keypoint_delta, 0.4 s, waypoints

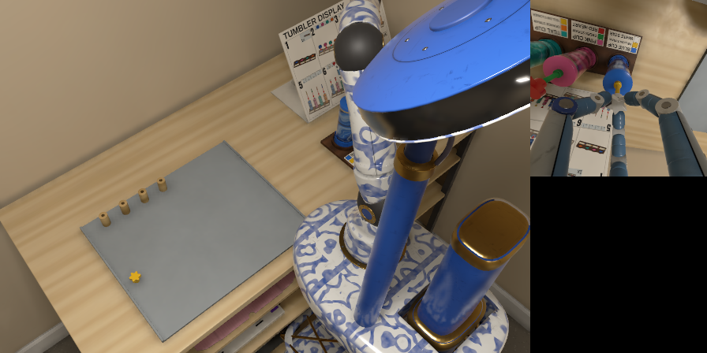R 222 984 1090, 0 100 1, -93 0 -37, 21, tips 0 -19 146, 15 8 145, -16 9 145. Base. Camera 2084, -1 79 62, 100 2 0

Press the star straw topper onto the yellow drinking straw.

R500512500486499494514499505t500516492i480489487m519489488 B500500500
